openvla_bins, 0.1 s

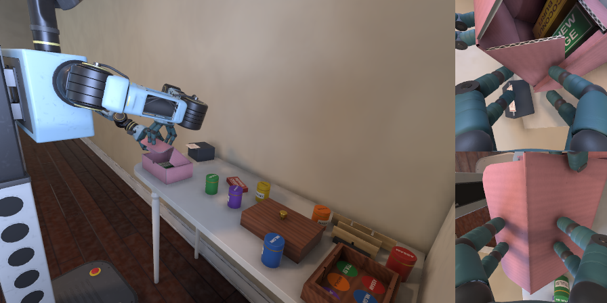R -302 -43 988, -26 96 14, 66 7 75, 62, tips 19 -39 131, 19 39 131, -19 39 131, -19 -39 131. L -351 -35 1100, 82 57 -1, -56 81 18, 41, tips 19 29 131, 19 -28 131, -19 -29 131, -19 29 131. Base. Camera 1217, 10 -94 -32

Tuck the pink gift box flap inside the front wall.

128 128 128 128 129 128 142 128 128 128 128 128 128 128 128 128 128 128 128 128 128 128 128 128 128 86 128 128 128 128 127 128 128 128 128 128 128 128 128 128 128
